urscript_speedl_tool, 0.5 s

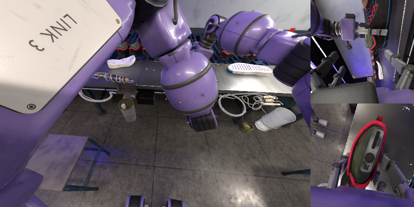R 198 371 541, -26 97 -1, -3 0 100, 69. L 155 280 415, 3 -1 100, 0 100 1, 128. Camera 423, 0 77 64, 100 0 0

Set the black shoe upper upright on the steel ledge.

speedl(in_tool([-0.013, 0.000, 0.044, 0.03, -0.05, 0.01]), a=5) # right
rq_move(38) # right
speedl(in_tool([0.000, 0.000, 0.000, 0.00, 0.00, 0.00]), a=5) # left
rq_move(0) # left
